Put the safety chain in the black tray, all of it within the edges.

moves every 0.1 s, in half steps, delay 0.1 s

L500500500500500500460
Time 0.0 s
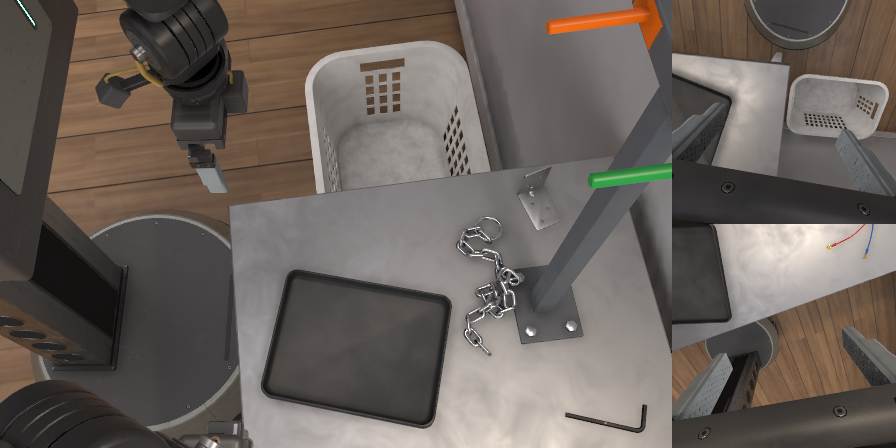C567 R468672250500600500498500400110e418580220 L456693353500600500501500600110e476592404

L507502499499494502460
L520506497496484502460
L541512493491468504460
L561520491487454506460
L578524489483442509467
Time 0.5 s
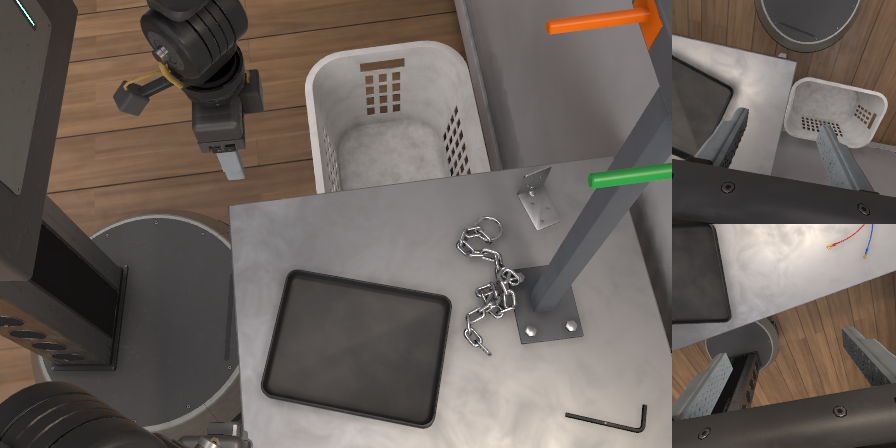C567 R468672250500600500498500400110e418580220 L461694352498600496487504599061e477595406

L587526489482436511500
L590526487481432510500
L591526485481432510500
L590526484481430510500
L591524485483432509500
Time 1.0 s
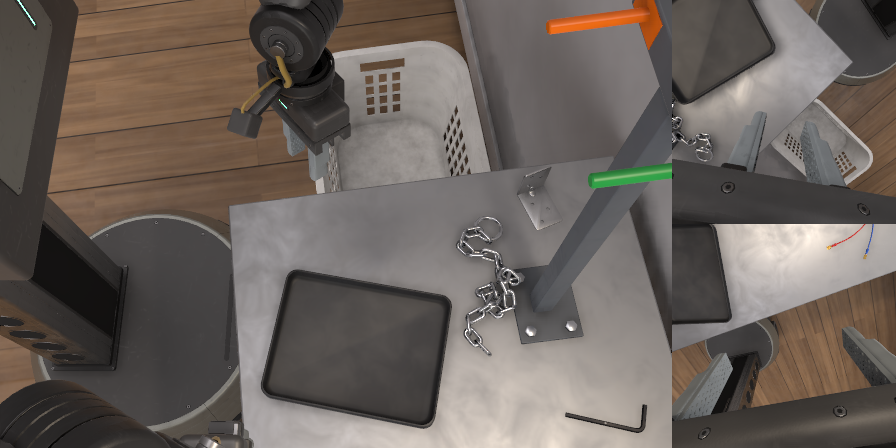C567 R468672250500600500498500400110e417580220 L482701349496598479436513576036e484608420

L591524485483432509500e512546528
L591524485482432508500e510546527
L593526486481432510500
L593524486481432510500
L593526486481432510500
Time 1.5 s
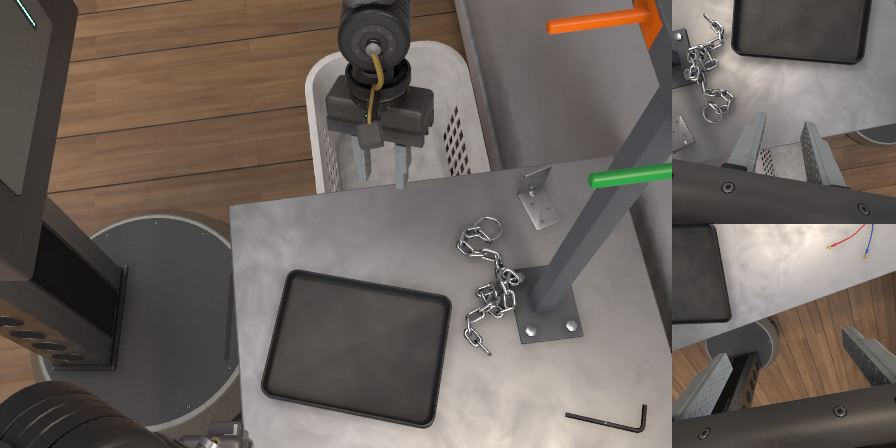C567 R468672250500600500498500400110e417580220 L505707346504594465404514526036e488621427

L594526484482430508500
L591532482482432508500
L584540479482432508500
L575552474482438508500
L569562468484446507500
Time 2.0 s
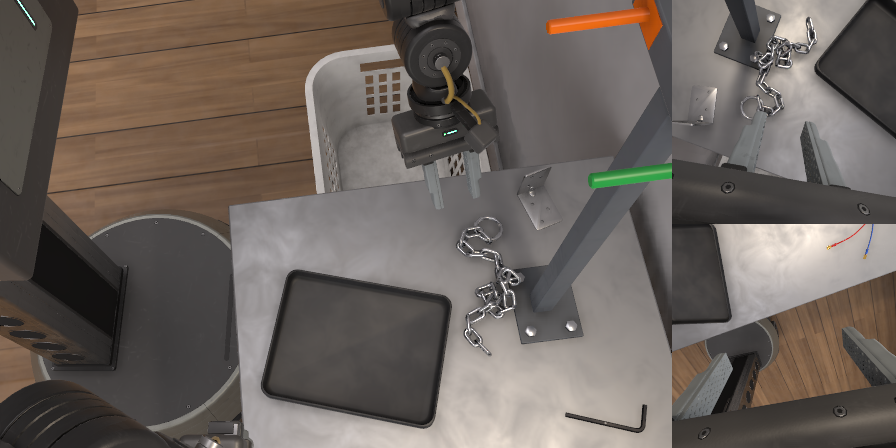C567 R468672250500600500498500400110e418580220 L527716342519589458405505468036e489635427

L555566464491464504500
L539566464
L524556470
L513542477499500497500
L506522485
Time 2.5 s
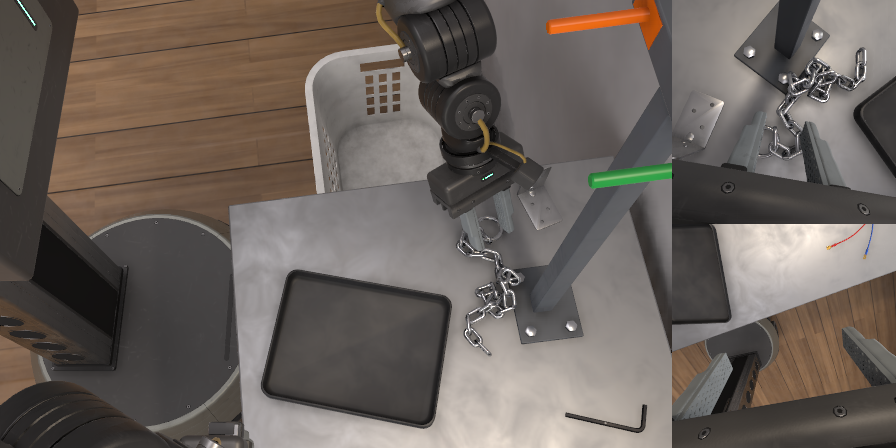C567 R468672250500600500498500400110e418580220 L538731335525587458414500448036e489649415

hold
hold
hold
hold
L501500498
L501504498
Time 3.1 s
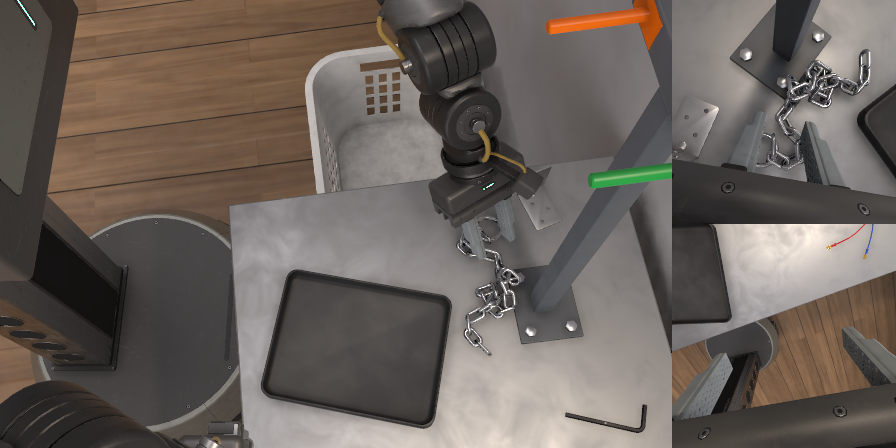C567 R468672250500600500498500400110e418580220 L538733334526587457414500448036e489651413

L501508498
L502510497
L504510498
L504512498
L503512499
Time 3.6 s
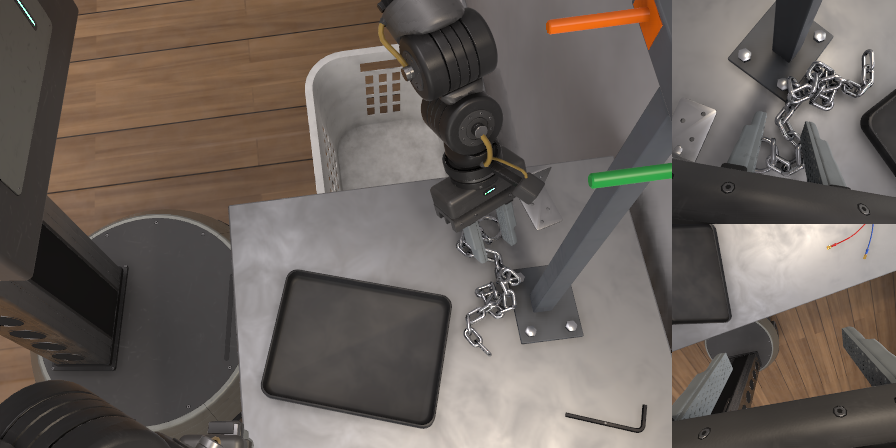C567 R468672250500600500498500400110e418580220 L539735333526587457414500449036e489653412

L502510497
L502510497
L501510494
L500500500
L499500502
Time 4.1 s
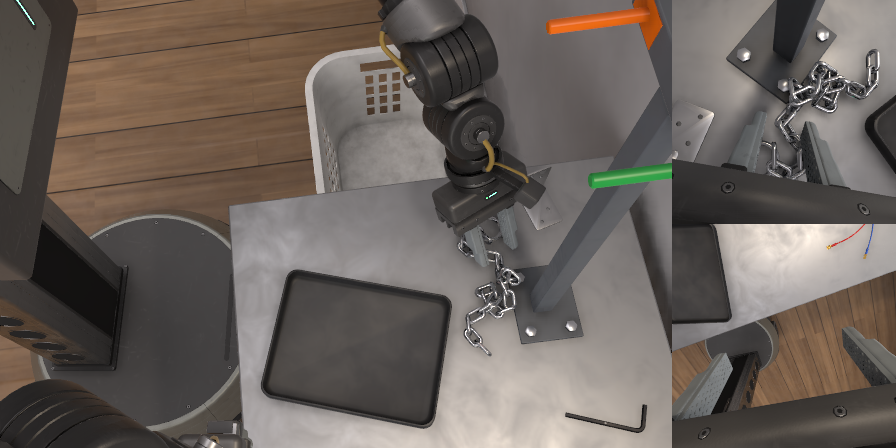C567 R468671250500600500498500400110e418580220 L539737332526587457414500448035e488654410

hold
hold
hold
hold
L500500500
L500498500500500500464
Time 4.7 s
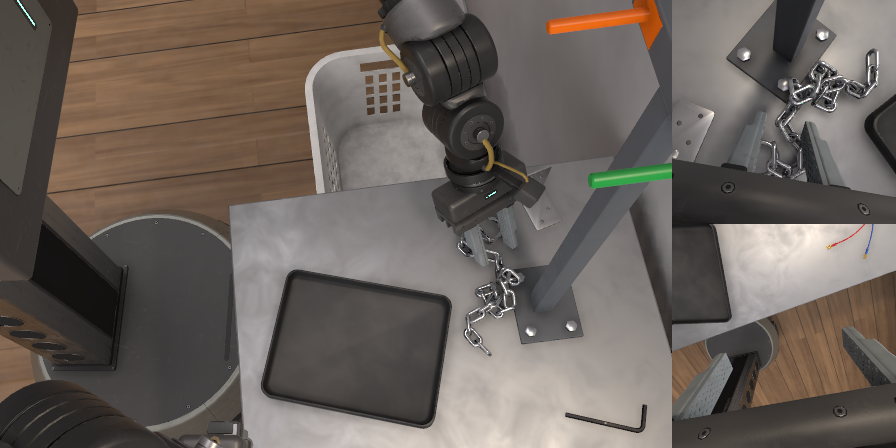C567 R468672250500600500498500400110e418580220 L539736333526587457414500448036e488654410

hold
hold
hold
hold
hold
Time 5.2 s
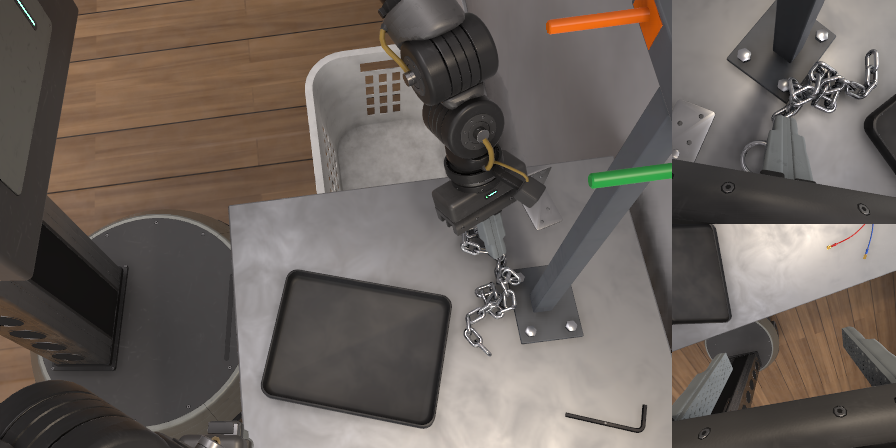C567 R468672250500600500498500400110e418580220 L539736333526587457414500448000e488654411

hold
hold
L500496500500500500536
L500492500
hold
L500496500
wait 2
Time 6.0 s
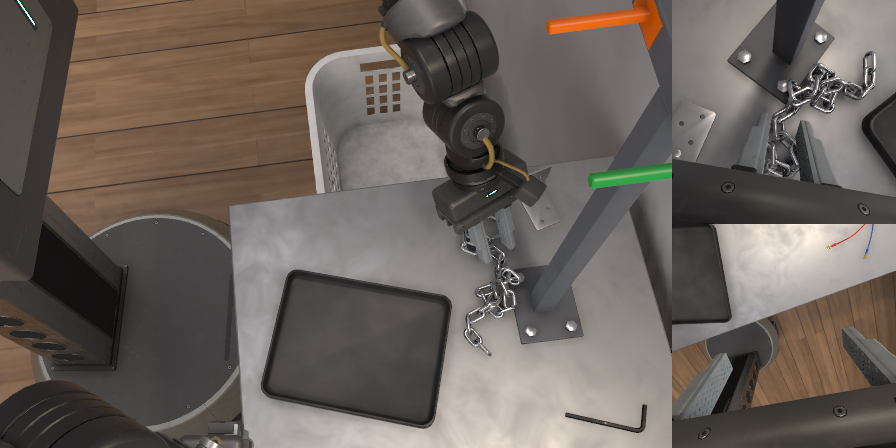C567 R468672250500600500498500400110e418580220 L539735333526587457414500448033e489653411

hold
L501502498
L500506496
L501510494
L503510495
L503510495
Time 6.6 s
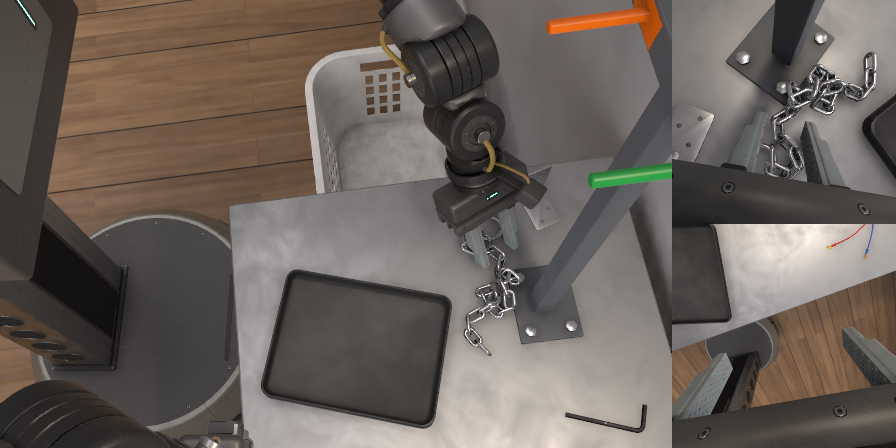C567 R468672250500600500498500400110e418580220 L540736332526587457414500449036e488654410

L503510495
L503510495
L503508495
L503510495
L503510495
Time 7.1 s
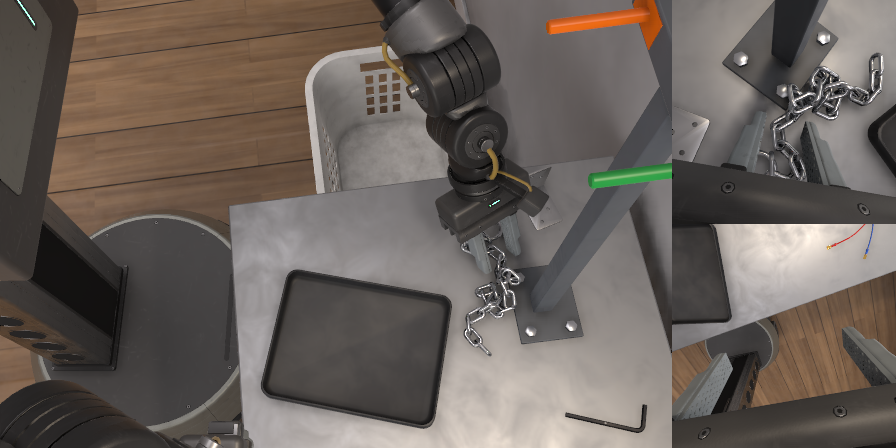C567 R468672250500600500498500400110e418580220 L540739331526587457414500448036e488656407

L503510495
L503510495
L500500500
hold
hold
